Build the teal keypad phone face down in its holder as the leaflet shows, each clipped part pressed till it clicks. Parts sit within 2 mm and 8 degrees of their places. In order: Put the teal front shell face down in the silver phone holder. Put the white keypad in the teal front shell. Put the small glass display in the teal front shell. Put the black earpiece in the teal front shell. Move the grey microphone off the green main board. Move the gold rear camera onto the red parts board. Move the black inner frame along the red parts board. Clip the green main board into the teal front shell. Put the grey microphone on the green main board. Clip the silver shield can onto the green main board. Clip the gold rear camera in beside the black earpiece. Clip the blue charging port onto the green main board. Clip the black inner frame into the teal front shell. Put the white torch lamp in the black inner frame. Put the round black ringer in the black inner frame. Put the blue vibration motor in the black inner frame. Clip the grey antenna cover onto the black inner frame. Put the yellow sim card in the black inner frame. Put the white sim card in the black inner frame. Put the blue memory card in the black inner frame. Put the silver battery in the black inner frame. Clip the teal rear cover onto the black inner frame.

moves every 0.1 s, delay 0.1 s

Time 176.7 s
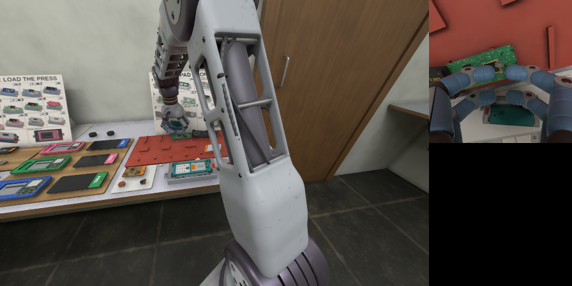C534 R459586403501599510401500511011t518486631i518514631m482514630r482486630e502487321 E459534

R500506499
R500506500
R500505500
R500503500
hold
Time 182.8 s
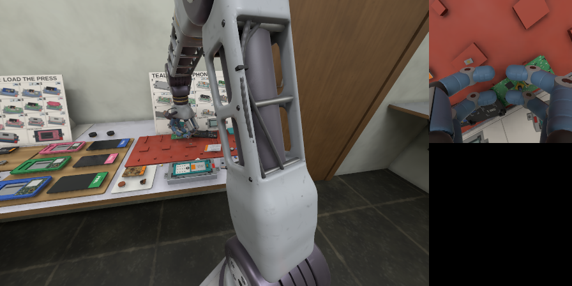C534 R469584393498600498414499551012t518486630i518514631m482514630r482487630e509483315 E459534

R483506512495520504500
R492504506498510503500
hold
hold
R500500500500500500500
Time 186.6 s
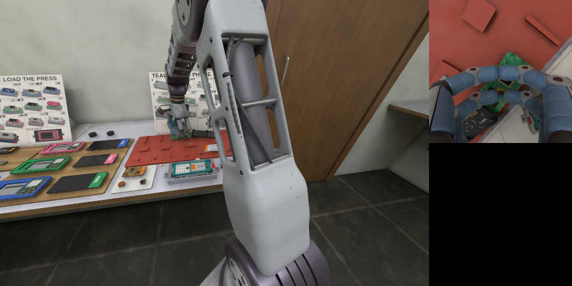C534 R462585396492599493428500569000t518492630i518506630m482511631r482489631e505487323 E459534

R478498464
R474500455501500500500
R474503456
R481507467
R488511481
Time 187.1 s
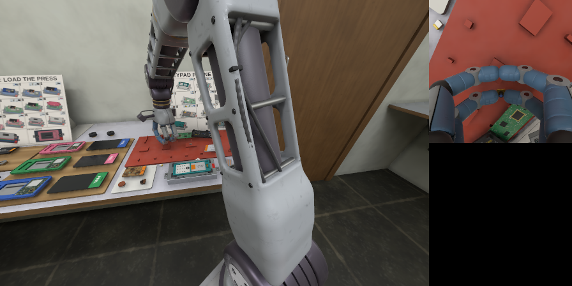C534 R451585378493600494428499570000t518492630i518506630m482511631r482489631e504483312 E459534

R495511492
R498508497
R501506500
R501504500
R500502500
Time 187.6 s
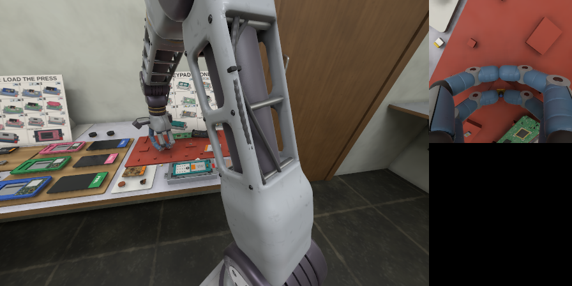C534 R449589374492599493428499570000t518492630i518506630m482511631r482489631e503483311 E459534

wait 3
Rt500501500i500499499m500496498r500504498
Rt500498500i500503500m500499498r500501498
Rt500495501i500507501m500501499r500498499
Rt500494501i500507501m500502499r500497499
Rm500503500r500497500
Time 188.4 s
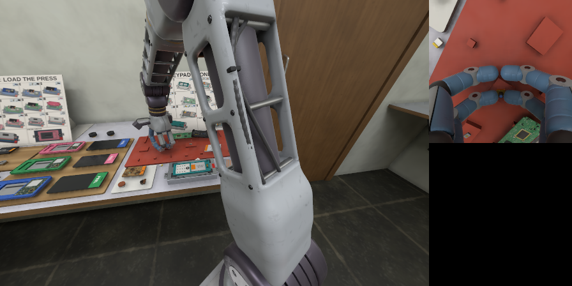C534 R449589374492599493428499570005t518489630i518510630m482512630r482488630e503483311 E459534

Ri500503500m500502500
hold
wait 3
R501493501t500497500i500503500m500503500r500497500
R504486503500501500500t500493500i500507500m500506500r500494500
R517483511501507501500t500491500i500510500m500509500r500491500
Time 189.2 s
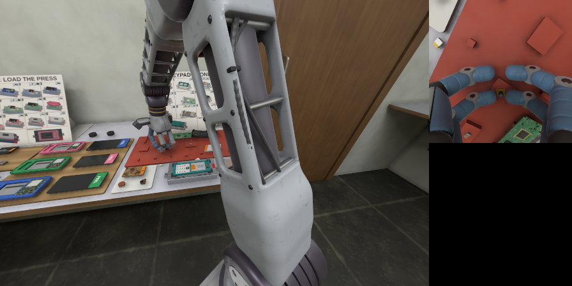C534 R449588374492599493428499570013t518485631i518514631m482515630r482485631e503483311 E459534

R533487520501515501500t500489501i500511500m500511500r500489500
R549492530501523500500t500489501i500511500m500512500r500488500
R557497535501529500500t500490502i500510502m500511502r500489502
R561500537502532500500i500507502
R560500537503532499500
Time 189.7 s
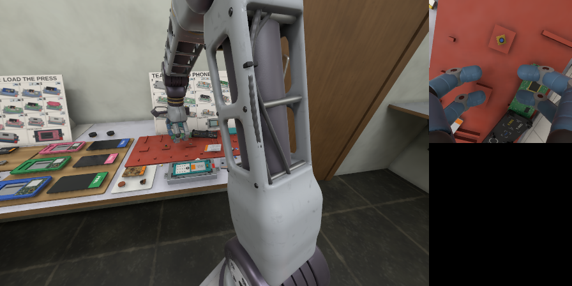C534 R467583386490599497451497587044t518469632i518530631m482530631r482470631e511481311 E459534

R555501534503528499500
R547502530502523499500
R533506521501516499500
R520510513501509499500
R508507505
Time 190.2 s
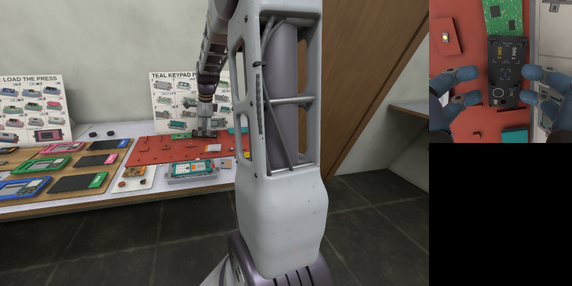C534 R492584401491599505494495600051t518466633i518533633m482533632r482467633e519482316 E459534

R503503501
R500500500
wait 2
R500501500500501500500
R500504500
R500506500
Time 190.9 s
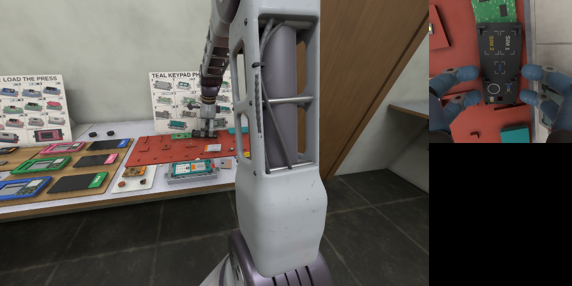C534 R494586403492599506497494600051t518466633i518533633m482533632r482467633e519482317 E459534

R500507501500500499500
R499506501
R499506500t500501497i500499498m500499498r500501498
R500504499t500503498i500497499m500497499r500503499
R500503500t500501499i500499499m500499499r500501499
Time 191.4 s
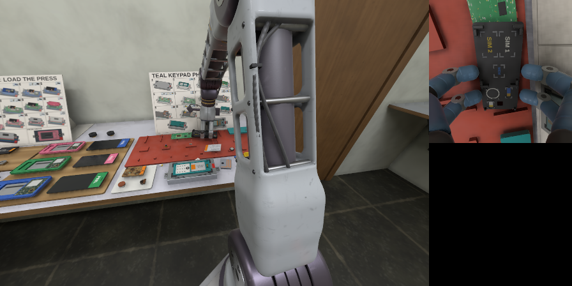C534 R494589403492600506498494600050t518467632i518533632m482533632r482467632e518483319 E459534

hold
Ri500501500m500500499r500499500
R500501500t500499501i500500499r500501500
Rt500503499i500494498m500494498r500506498
Rt500504500
Rt500504499r500506498
hold
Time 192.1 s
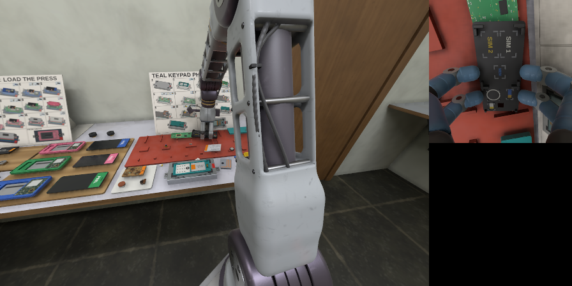C534 R494590403492600506498494600047t518468631i518531630m482531630r482469631e518483319 E459534

hold
R500499500
R500496500
R500492500
R500491500
R500494500
hold
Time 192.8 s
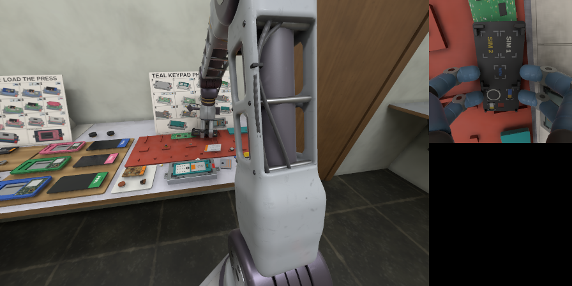C534 R494587403492600506498494600047t518468631i518531631m482531630r482469631e519482318 E459534

hold
hold
R498495500
R493490499
R480490497500499500500
R465494495499498500500
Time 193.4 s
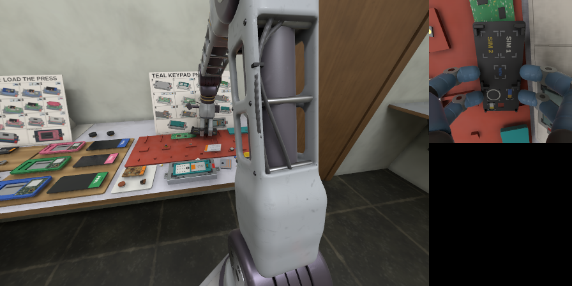C534 R493585403492600506498494600047t518468631i518531631m482531630r482469631e518482317 E459534

R451498493499496499500
R442500492499495499500
R437501491498495498500
R436500492498495498500
R436500491499495499500
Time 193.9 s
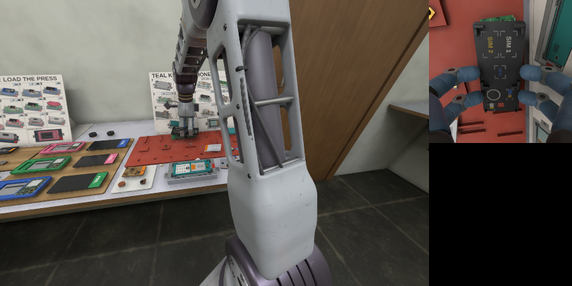C534 R469583399494600504491496600047t518468631i518531631m482531630r482469631e509484318 E459534

R438500491499495499500
R444501492499496499500
R454504494499496499500
R469507496
R483511498
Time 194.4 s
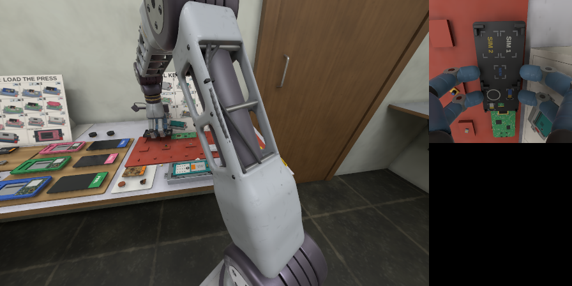C534 R440584395497600501483498599047t518468631i518531631m482531630r482469631e494490322 E459534

R493510499
R498508500500499501500
R500506500
R501505500
hold
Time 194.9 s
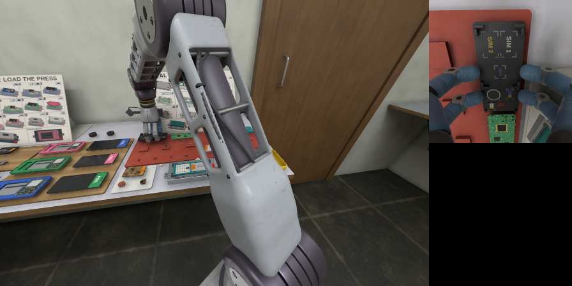C534 R436588395497600501482498598047t518468631i518531631m482531630r482469631e491493324 E459534

hold
Rt500504498r500504499
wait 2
Rt500502499i500497499m500497499r500502500
Rt500500501i500499500m500499500r500500501
Rt500499501i500501500m500501500r500499500
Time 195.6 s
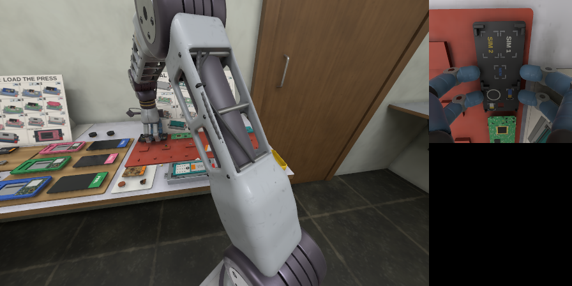C534 R436589394497600501482498598047t518468631i518531631m482531630r482469631e491493324 E459534

Rr500499501
Rt500499501i500502501m500502501r500498501
Rt500498502i500504504m500504504r500497504
Ri500503504m500503504
hold
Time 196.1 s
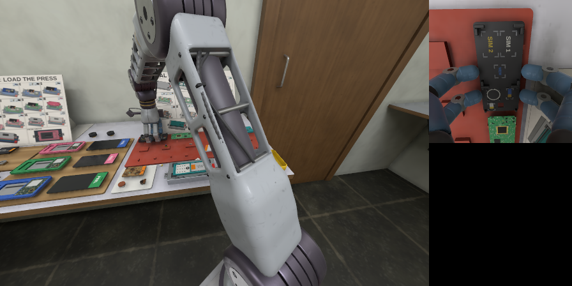C534 R436589394497600501482498598052t518466633i518534633m482534633r482466633e491493324 E459534

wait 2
R500494500t500502498i500499499m500499499r500501499
R504488501t500504497i500495499m500495499r500505499
R517486503500500499500t500501497i500499498m500499498r500501498
R532490506t500500501i500498500m500498500r500502500
R547494508499500499500t500504500i500493498m500493498r500507498
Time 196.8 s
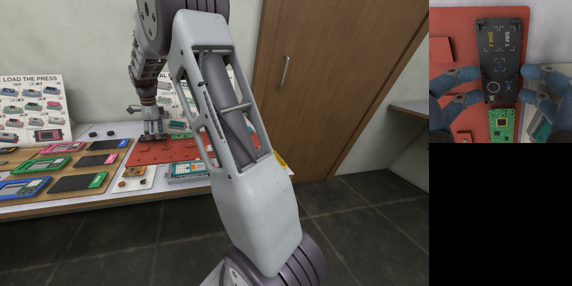C534 R438585395497600501482498598047t518469631i518532634m482532633r482468634e493491323 E459534

R555498510499500498500t500509498i500486496m500486496r500514496
R554501509t500509497i500486495m500486495r500514495
R546504507500500498500t500496500i500505499m500505499r500495499
R531507505t500496501i500507501m500507501r500493501
R517510503t500493501i500510501m500511501r500489501
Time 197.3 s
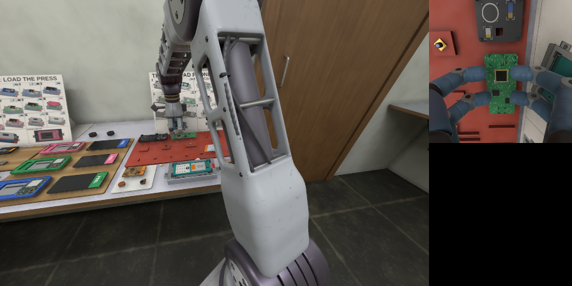C534 R463584399499600500482499598030t518475630i518521629m482521629r482479630e504487322 E459534

R507508501i500506501m500507501
Rt500497500r500496500
hold
hold
hold
R500502500
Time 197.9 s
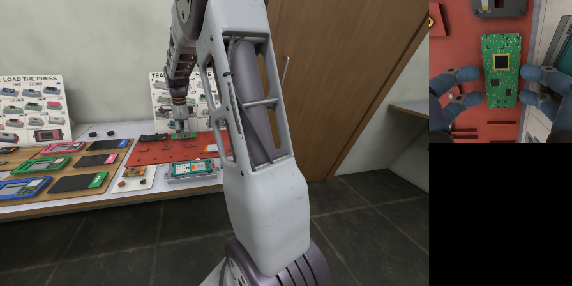C534 R467587400500600500482499598048t518468631i518532631m482532631r482468631e505487322 E459534

R500505500
R500506500
R500506500
R500506500
R500505500
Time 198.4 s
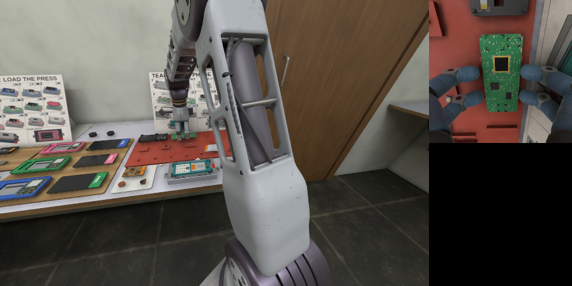C534 R467590400500600500482500598048t518468631i518532631m482533631r482468631e505487323 E459534

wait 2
Rm500500499
Rt500503500i500497500m500496500r500504500
Rt500505500i500496500m500495500r500505500
Ri500496499m500495500r500505500
Rt500502500i500499500m500499500r500501500
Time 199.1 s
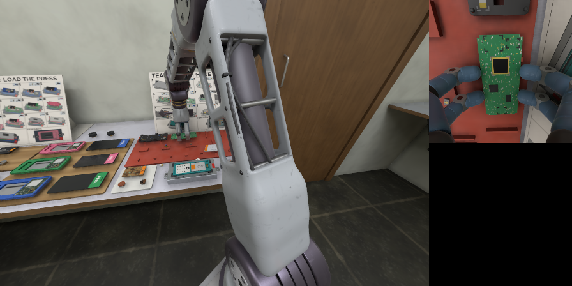C534 R467590400500600501482499598044t518470631i518530631m482529631r482471631e505488323 E459534

Rt500504498i500493497m500494498r500506498
Ri500494498
Rt500504498
Ri500494498
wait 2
R499499500
R499496500
R500492501
R500490501
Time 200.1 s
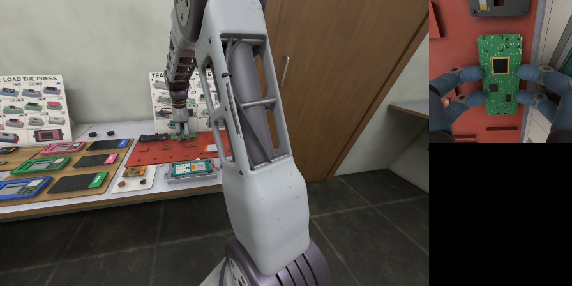C534 R467590400500600500482500598040t518472631i518528630m482528631r482472630e505487323 E459534

R500494500
R500498499
hold
hold
R501495498
R502490494
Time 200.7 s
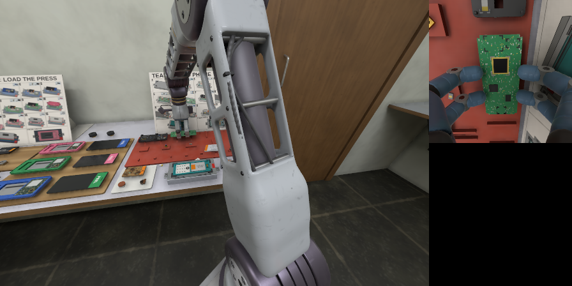C534 R467587400500600500482499598040t518472631i518528631m482528631r482472630e505487322 E459534

R506490481
R510494468
R514496453
R517499444
R518499439
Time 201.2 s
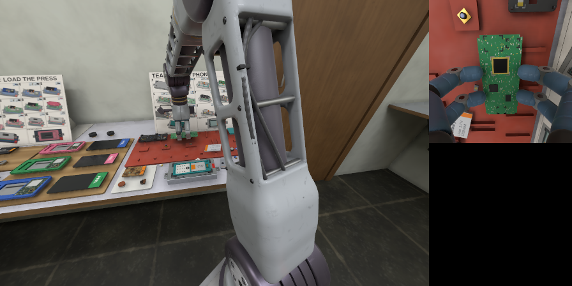C534 R471584388500600501482499598040t518472631i518528631m482528631r482472630e510481312 E459534

R519500439499501499500
R519499439
R518500440
R516500446
R514500455
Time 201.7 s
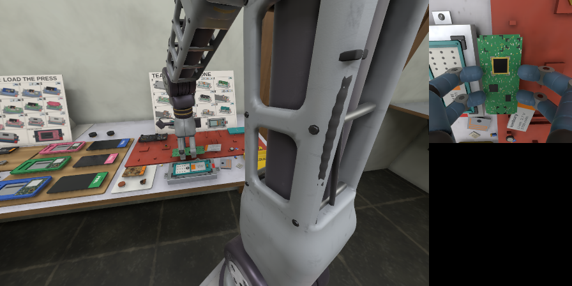C534 R480584357500600501482499598040t518472631i518528630m482528631r482472630e522474287 E459534

R510501469
R506503480
R503503491
R501501497
hold
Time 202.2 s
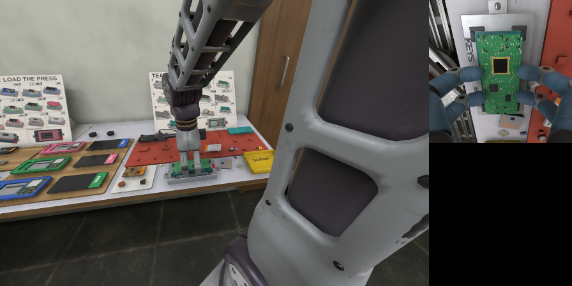C534 R485585343500600500482500598040t518472631i518528630m482528631r482472630e529473275 E459534

R500500500
hold
R500501500
R500503500
R500505500
R500505499
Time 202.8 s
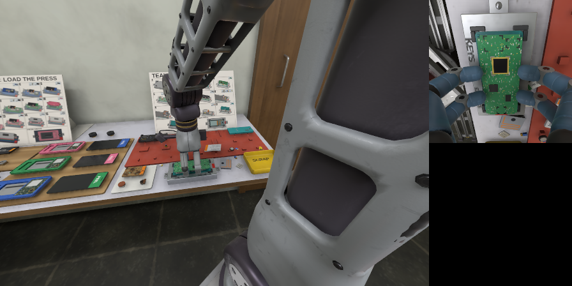C534 R485586342501600500482500598040t518472631i518528630m482528631r482472630e529473276 E459534

R500504500
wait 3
R500503500
R500505500
R500507500
R500509499500500500500
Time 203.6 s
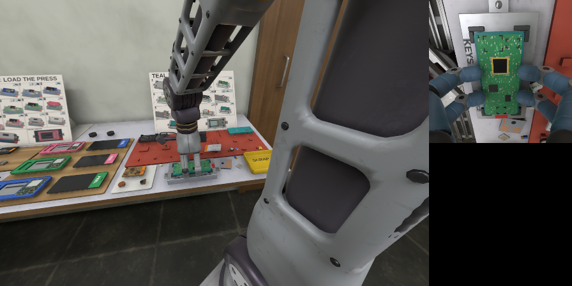C534 R485587343500600500482500598041t518472630i518528630m482528630r482472630e528473276 E459534

hold
hold
R500508500
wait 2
R500504499
R500502499i500496500m500496500r500504500
R500501500t500501500i500498500m500498500r500501500
R500501500t500499500i500500499m500500499r500499500
Ri500501500m500501500
Rt500498500r500498500
Rt500497500i500502500m500502500
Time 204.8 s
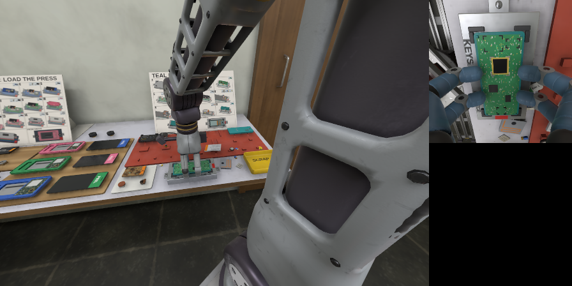C534 R485587342500600500482500598041t518472630i518528629m482528629r482472629e528473276 E459534

Rt500496501i500504502m500504502r500496502
Rt500495501m500505502r500495502
Rt500494502i500506503m500506503r500494503
Rt500494502i500506503
Rt500498501i500506503m500506502r500494503
Rt500501500i500507503m500506502r500498501
Rm500507502r500501499
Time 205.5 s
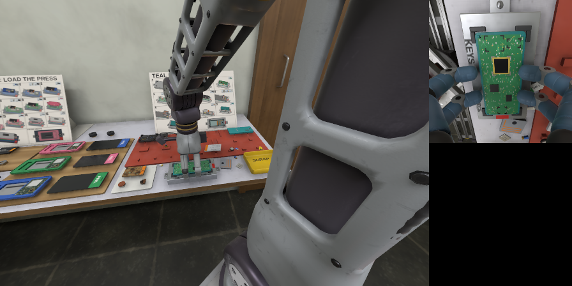C534 R485587342500600500482500598048t518465631i518529630m482529630r482467632e528473276 E459534

R500499501i500507503r500503498
R499497501t500501500i500508504m500507503r500502499
R499497502i500508503m500507502
Ri500502500m500501500
Ri500497498m500497499r500500501
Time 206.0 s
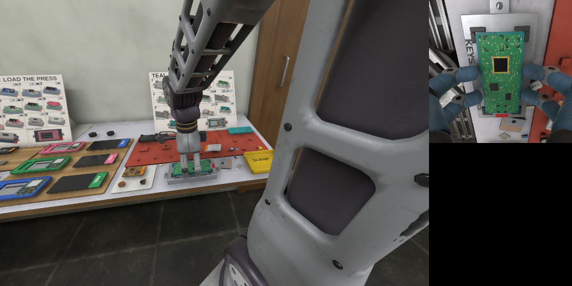C534 R485586342500600500482500598053t518467631i518536634m482536633r482468631e528473276 E459534

Rr500499501
Rt500500501i500497499
R500498500
R500494500
R499492504500501501500t500503499i500496499m500496499r500503499
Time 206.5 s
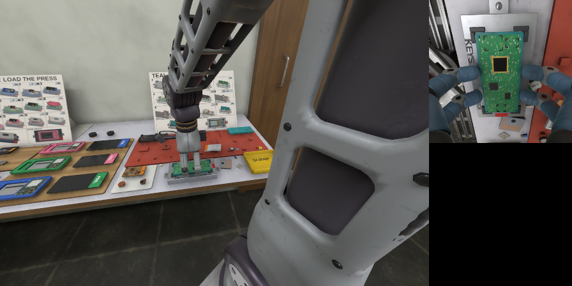C534 R485586342500600500482500598050t518467632i518533632m482533632r482467632e528473276 E459534

R498492511500502502500t500506499i500493499m500493499r500507499
R495495520500503503500t500509499i500490499m500490499r500510499
R493497527499505504500t500509499i500489499m500489499r500511499
R490499534499507505500t500509500i500489500m500489500r500511500
R489500539500508507500t500509500i500488500m500489500r500512500
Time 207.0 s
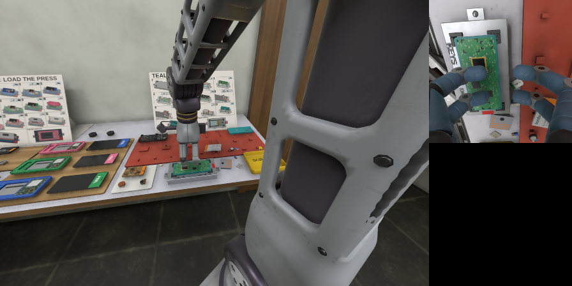C534 R483583351496600499488500599028t518478631i518522631m482522631r482478631e527473279 E459534

R489500543500509508500i500495500m500495500r500505500
R489500544500509509500t500506500i500495500m500495500r500505500
R489500542500509508500t500496499i500497499m500496499r500503499
R489501538501508507500t500500497i500491496m500491496r500509496
R491502533501507506500t500501500i500498500m500498500r500501500
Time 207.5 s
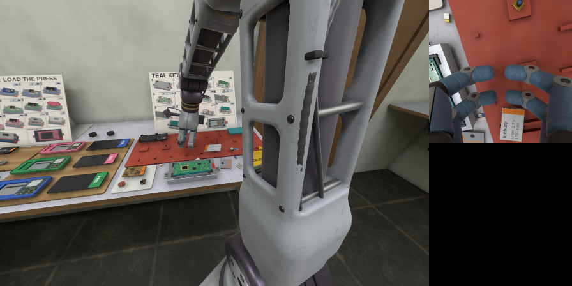C534 R476582372482598500503500600012t518484630i518512630m482512630r482488630e520475295 E459534

R493503526501505505500t500501500i500500501m500499500r500500501
R495505518501504503500t500504499i500496498m500496498r500504498
R497508511t500501501i500502501m500502501r500499501
R498507505501501501500t500501500i500501500m500501500r500499500
R500504502t500501501i500503502m500504502r500496502
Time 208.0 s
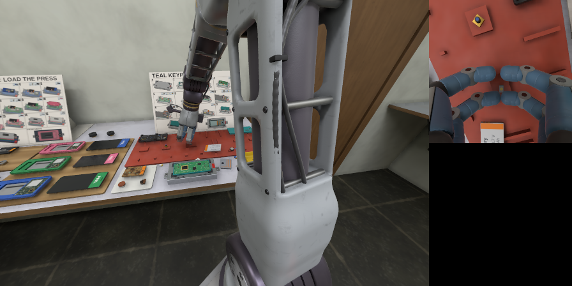C534 R473585383477597503510500599006t518487630i518509629m482509629r482491629e518478304 E459534

R500501500m500502501r500498501
hold
Ri500501500
hold
R500502499
R500505499
R500506500
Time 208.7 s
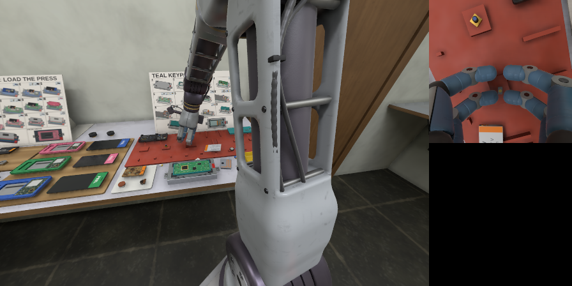C534 R473586382476597503510499599007t518488630i518511630m482511630r482489631e517478305 E459534

R500506500
R500506500
R500505500
hold
hold
